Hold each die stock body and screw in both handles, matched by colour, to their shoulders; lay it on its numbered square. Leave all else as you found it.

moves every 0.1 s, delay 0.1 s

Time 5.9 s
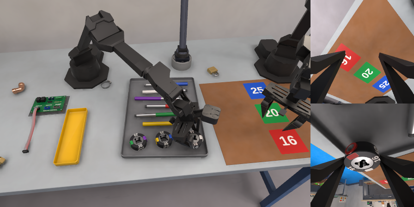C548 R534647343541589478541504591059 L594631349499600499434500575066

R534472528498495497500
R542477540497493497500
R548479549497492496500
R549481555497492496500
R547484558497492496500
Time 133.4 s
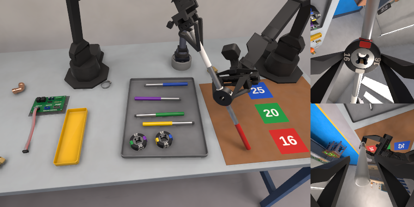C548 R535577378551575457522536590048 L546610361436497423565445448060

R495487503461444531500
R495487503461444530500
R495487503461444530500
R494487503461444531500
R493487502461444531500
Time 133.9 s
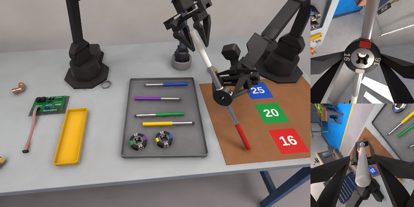C548 R534578379551575459438565543048 L546610361436497423565445448060

R493486501461444532500
R493486501461444532500
R493486500461444532485
R494485500461443531500
R495484500467453525500
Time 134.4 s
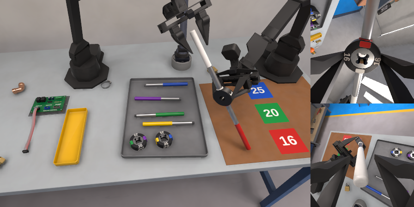C548 R533579379549577458417526451044 L546610361436497423565445448060

R496484500478470515500
hold
hold
hold
hold
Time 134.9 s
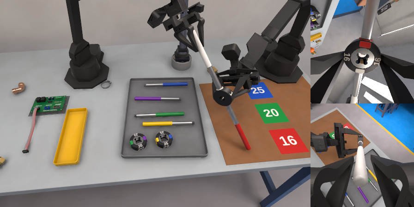C548 R533579378548577457444490418033 L546610361436497423565445448060

hold
R497485502498499497467
hold
hold
hold
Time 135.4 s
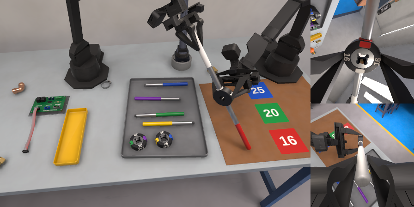C548 R533579378548577458444489418016 L546610361436497423565445448060

hold
R496485501
R497485501505510491500
R498484503516527481500
R499484503527544471500
R499483503533553465500
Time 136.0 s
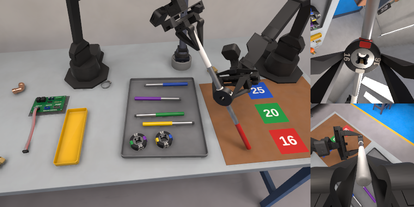C548 R533579379548577458431504427016 L546610361436497423565445448060

R499483502535555463500
R499482501536556463500
R499482500536557463500
R498482499535557463500
R498481498534557463500
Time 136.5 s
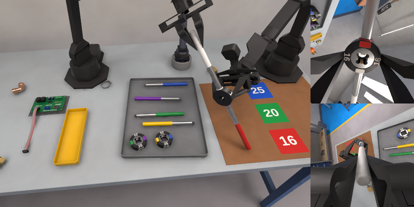C548 R534578379550576459419558510016 L546610361436497424565444448060

R498481497534557463500
R498481497535557462500
R498481497534556463500
R498482497534556463500
R497482497534556463500
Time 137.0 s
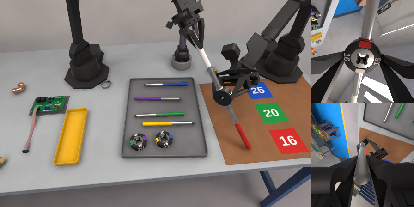C548 R534578379551575458490554584016 L546610361436497424565444448060

R497482497534556463500
R496483497534557463500
R495483497534557463500
R494483497534556463500
R494484497533556464500
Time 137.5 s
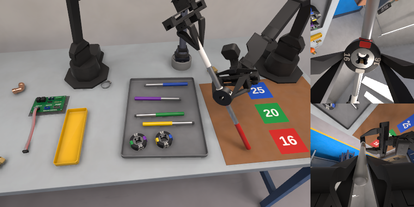C548 R534578378550575456571494570016 L546610361436497424565444448060

R493484497534556464500
R493485497534557464500
R492486498535558463500
R493486499535558463500
R494487501536557463500
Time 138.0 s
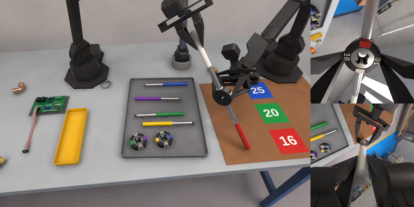C548 R533578377549575455579440486016 L546610361436497424565445448060

R494487502537557463500
R495487503537558463500
R496487503537558463500
R496486503537558462500
R497485502530548468500
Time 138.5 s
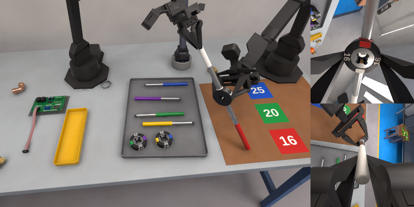C548 R533579378547577457506448415016 L546610361436497423565445448060

R497485501519531478500
hold
hold
R496484499500503495510
R496484499499502496504
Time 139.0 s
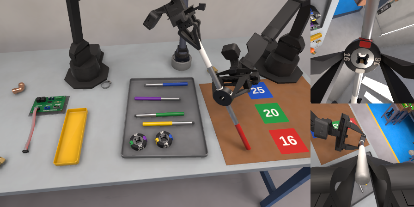C548 R533579379548577458468471410016 L546610361436497423565444448060

R496483500499502496515
R494474505496499497500
R490463509495497497540
R485452515495496497536
R479443520
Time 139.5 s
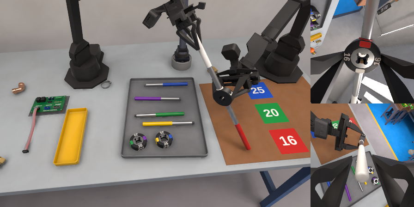C548 R532578379547577458468470410044 L546610361436497423565444448060

R473437523
R471437524
R473444521
R477453517
R482463512
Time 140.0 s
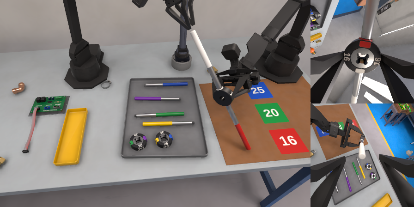C548 R526564386548577458470469410066 L546610361436497423565444448060

hold
R489474506
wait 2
L502460499493500507500
L502451499492500507500
L503449498491500506500
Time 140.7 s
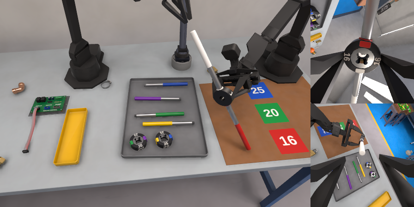C548 R524562387548577458470469410066 L546610361436497423565444448060

L503447498490500504500
L504444497489500503500
L505443497488500501500
L505443496488500500500
R492479504497499496500 L506444495487500498500
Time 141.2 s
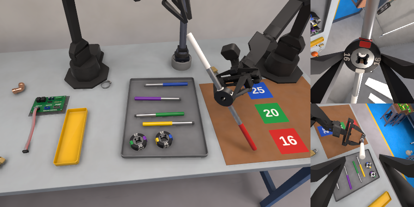C548 R524562387548577458470469410066 L547610360435500424559437449060

R496490500497497499500 L506445494487500497500
R500503495496493503500 L507446493487500495500
R500513489493486509500 L508448492487500493500
R499523482490479514500 L509449491487501491500
R496533475487470520500 L510451490486502489500
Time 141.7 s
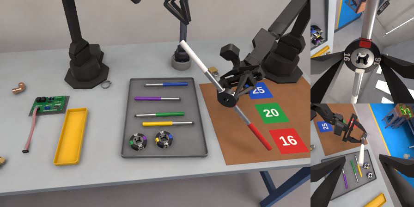C548 R524564386547578459481463409066 L549609358435508424546425453060

R492540470484463523500 L511453489486502487500
R488545466483458526500 L512455487486503484500
R485549464482455526500 L514456486487504482500
R481551464483453526500 L516457485487505481500
R478552465483451525500 L518459484488506480500
